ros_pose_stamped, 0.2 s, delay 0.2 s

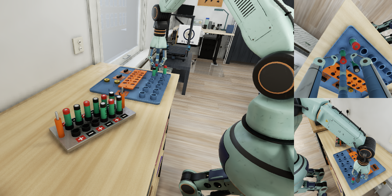R 414 -350 72, -1 0 -100, -26 96 0, 15, tips 0 -15 147, 13 8 148, -14 8 147. Base. Camera 168 508 353, 28 -83 -49, -93 -35 6
pose: {position: {x: 0.4136, y: -0.3501, z: 0.0719}, orientation: {x: 0.132, y: -0.991, z: -0.001, w: 0.003}}
gripper: {position: 0.0151}
thumb: {thumb_x: 0.0000, thumb_y: -0.0147, thumb_z: 0.1473}
index: {index_x: 0.0135, index_y: 0.0079, index_z: 0.1478}
middle: {middle_x: -0.0140, middle_y: 0.0082, middle_z: 0.1475}
base: {forward: 0.0000, left: 0.0000, turn_left: 0.000}

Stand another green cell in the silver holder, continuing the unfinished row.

pose: {position: {x: 0.4153, y: -0.3250, z: 0.1398}, orientation: {x: 0.132, y: -0.991, z: -0.001, w: 0.002}}
gripper: {position: 0.0000}
thumb: {thumb_x: 0.0000, thumb_y: -0.0015, thumb_z: 0.1398}
index: {index_x: -0.0038, index_y: -0.0024, index_z: 0.1363}
middle: {middle_x: 0.0030, middle_y: -0.0019, middle_z: 0.1363}
